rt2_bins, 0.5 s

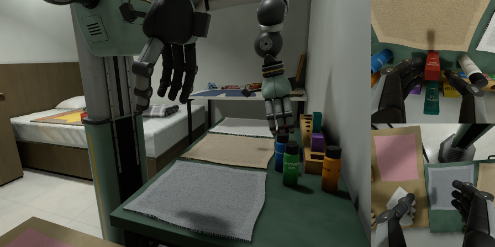R 420 -265 1071, -25 -7 -97, -26 97 0, 78, tips 0 -49 145, 23 47 147, 0 47 147, -23 47 147. L 497 147 929, 19 5 -98, -27 96 0, 47, tips 0 34 145, 23 -31 146, 0 -32 147, -23 -31 146. Base. Camera 696 -539 1121, -61 75 -25, 78 62 -5

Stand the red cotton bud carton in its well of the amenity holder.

0 128 128 128 128 128 128 95 128 128 128 128 128 128 128 128 128 128 128 128 129 128 127 128 128 128 175 128 124 127 128 131 128 128 131 128 128 131 128 128 128 128
